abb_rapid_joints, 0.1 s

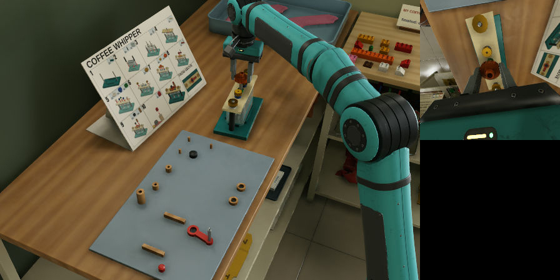R joints 59 21 73 0 86 44, 477 -688 161, 0 0 -100, 97 -22 0, 39. Camera 458 527 980, 7 -74 -67, -100 -10 1
MoveAbsJ [58.8,20.5,73.3,0.1,86.1,44.1], vmax, fine, tool0;
g_MoveTo 39.3;

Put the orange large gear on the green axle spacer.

MoveAbsJ [58.8,20.5,74.3,0.1,85.1,44.1], vmax, fine, tool0;
g_MoveTo 29.4;
